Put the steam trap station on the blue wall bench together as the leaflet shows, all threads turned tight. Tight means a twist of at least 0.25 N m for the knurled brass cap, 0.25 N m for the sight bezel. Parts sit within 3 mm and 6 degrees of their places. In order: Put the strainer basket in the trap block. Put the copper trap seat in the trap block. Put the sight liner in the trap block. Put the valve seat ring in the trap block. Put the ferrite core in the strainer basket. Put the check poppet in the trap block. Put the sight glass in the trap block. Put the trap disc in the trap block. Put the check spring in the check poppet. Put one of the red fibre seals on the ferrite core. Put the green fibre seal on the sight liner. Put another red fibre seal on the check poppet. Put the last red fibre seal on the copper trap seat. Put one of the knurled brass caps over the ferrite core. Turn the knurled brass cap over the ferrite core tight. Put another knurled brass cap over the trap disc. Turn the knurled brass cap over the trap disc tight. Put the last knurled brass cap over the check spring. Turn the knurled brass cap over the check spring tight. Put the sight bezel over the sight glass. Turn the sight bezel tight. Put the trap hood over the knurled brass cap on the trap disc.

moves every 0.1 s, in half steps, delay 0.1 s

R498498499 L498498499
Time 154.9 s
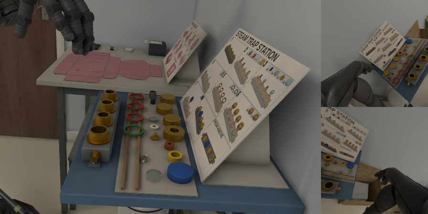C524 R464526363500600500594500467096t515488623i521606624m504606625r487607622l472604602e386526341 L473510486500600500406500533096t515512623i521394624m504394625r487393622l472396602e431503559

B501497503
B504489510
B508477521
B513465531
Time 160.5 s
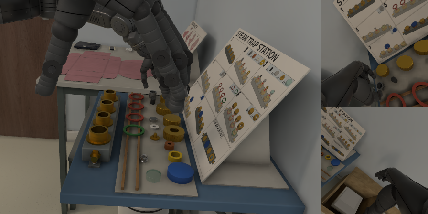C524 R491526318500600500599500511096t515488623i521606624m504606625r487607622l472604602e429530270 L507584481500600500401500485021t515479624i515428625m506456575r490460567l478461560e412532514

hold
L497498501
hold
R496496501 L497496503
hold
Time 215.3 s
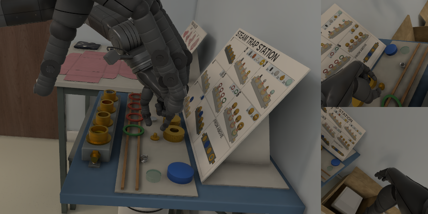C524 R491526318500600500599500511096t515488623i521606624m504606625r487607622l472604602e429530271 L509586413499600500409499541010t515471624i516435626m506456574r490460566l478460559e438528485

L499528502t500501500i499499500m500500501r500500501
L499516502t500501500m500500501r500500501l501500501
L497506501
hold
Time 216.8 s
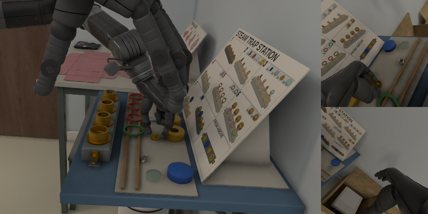C524 R491526318500600500599500511096t515488623i521606624m504606625r487607622l472604602e429530271 L509591414499600500408499540009t515470624i515436626m506456574r490460566l479461559e438531485

Lt500496500i501507500
Lt500496500i501506500
Li501506500
Lt500496500i501507499
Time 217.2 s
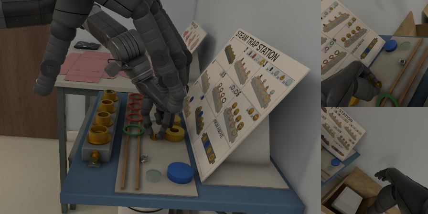C524 R491526318500600500599500511096t515488623i521606624m504606625r487607622l472604602e429530271 L509591414499600500407499538001t515466624i516444626m506456574r490460566l479461559e438530485

Lt500499500i500503499
Lt501495498i501507497m500500498r500500499l500500499
Lt501493497i501508497m500500497r500500497l500500497
L497494501t501492498m500500497
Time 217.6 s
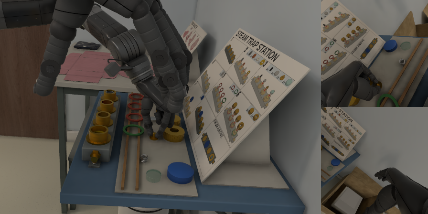C524 R491526318500600500599500511096t515488623i521606624m504606625r487607622l472604602e429530271 L509591414499600500407499538000t515466624i516446625m506456573r490460565l479461558e438530485

L496476501500502500500m500500497r500500497l501500497
L487456500500506500500m500500497r500500497
L468446502500502500500m500500497r500500497l500500498e484468516
L444448503500494500500e478462522
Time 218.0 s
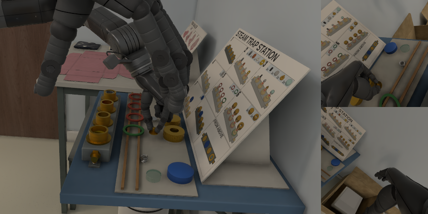C524 R491526318500600500599500511096t515488623i521606624m504606625r487607622l472604602e429530271 L507585414499600500408499539000t515465624i516445626m506456569r490460561l479461555e437527487

L427454504500488500500m500500497r500499497l500499498e474462527
L421462504500488500500e471468531
L417472505500488500500e472472527
L417472503500488500500t500493498m500499498r499499499l500499499e474472523
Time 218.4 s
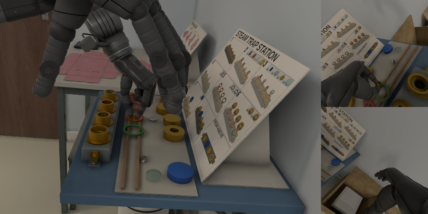C524 R491526318500600500599500511096t515488623i521606624m504606625r487607622l472604602e429530271 L492577414500600500405500532000t515465624i516445626m506456566r490459558l479460553e431520492

L413486503499486502500e477478520
L417494503499488502500
L442500502500490500500
L468508502
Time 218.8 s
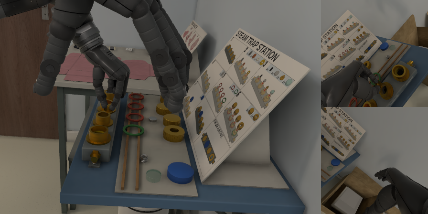C524 R491526318500600500599500511096t515488623i521606624m504606625r487607622l472604602e429530271 L477576415500600500403500524000t515465624i516445626m506455565r490458558l478459552e427517496

L489508503
hold
L497498501499498502500
hold
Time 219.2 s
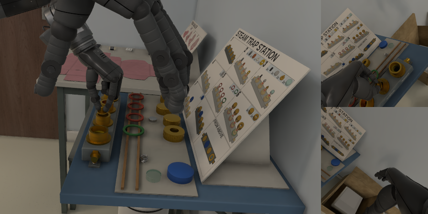C524 R491526318500600500599500511096t515488623i521606624m504606625r487607622l472604602e429530271 L475577415499600500403499523000t515465624i516445626m506455565r490458558l478459552e427517496

L497496501500500500500
L500498500t501494498i501506498
L503498499t501495499i501505499m500501501r500500501l500500501
L503500499t501496499m500501502
